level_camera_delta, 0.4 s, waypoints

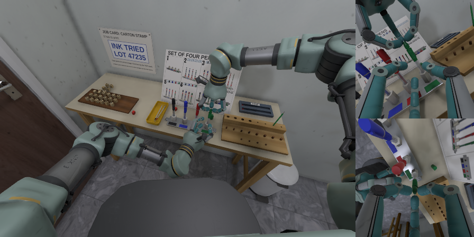R 150 451 452, 0 100 0, 96 0 27, 13, tips 0 -14 132, 13 8 132, -13 8 132. L 122 510 416, 53 -1 85, 85 0 -53, 37, tips 0 26 147, 23 -13 147, -23 -13 147. Base. Camera 594, 0 75 66, 100 0 0

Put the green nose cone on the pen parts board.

R500500500501634500501t500501500i500500500m500500500 L500500500500500500501t500501500i500500500m500500500 B500500500
